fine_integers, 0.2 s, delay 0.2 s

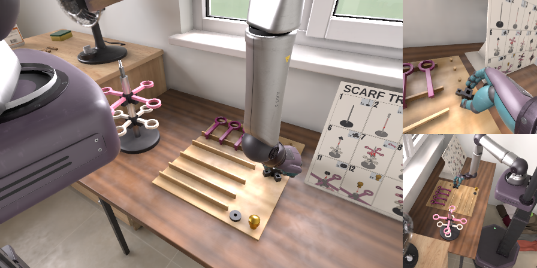R 557 -111 43, 21 33 -92, 84 -54 0, 35, tips 15 22 125, 24 72 126, 7 72 125, -10 41 66, -22 39 59. Base. Camera 51 -325 563, 55 57 -61, 70 -71 -3
55732,-11072,4258,-25510,-13850,-5175,3478,1477,2206,12473,2401,7182,12570,673,7187,12543,-990,4070,6569,-2158,3915,5930,0,0,0

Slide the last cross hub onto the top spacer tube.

55764,-11079,4254,-25522,-13852,-5182,2232,1478,2897,12474,2402,6489,12573,673,6684,12541,-994,4068,6538,-2137,3916,5933,-5,8,0
